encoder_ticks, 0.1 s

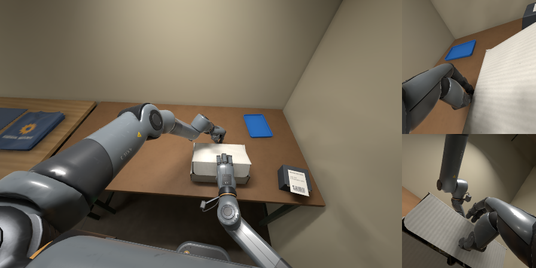R joints -11 24 -50 101 -90 -43 105, 463 -25 157, 74 7 -67, 67 7 74, 51, tips 16 12 123, 27 80 125, 6 80 125, -16 81 121. L joints 81 14 -142 48 43 17 93, 662 -15 69, -10 -9 -99, -73 69 1, 0, tips 14 -38 122, 24 -48 124, 6 -44 69, -13 -41 62. Torso joints 834. Base. Head 9 49. Camera 127 12 746, 65 10 -75, 15 -99 0
1926,2318,1485,3193,1021,1561,3244,51,16,12,123,27,80,125,6,80,125,-16,81,121,2974,2207,430,2598,2535,2236,3106,0,14,-38,122,24,-48,124,6,-44,69,-13,-41,62,834,0,0,2048,2146,2603

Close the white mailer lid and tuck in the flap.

1932,2316,1487,3187,1022,1563,3247,48,17,15,123,26,80,125,6,79,124,-16,80,121,2972,2206,428,2594,2536,2238,3107,0,16,-40,122,24,-49,124,6,-44,69,-13,-41,61,834,0,0,2048,2147,2603
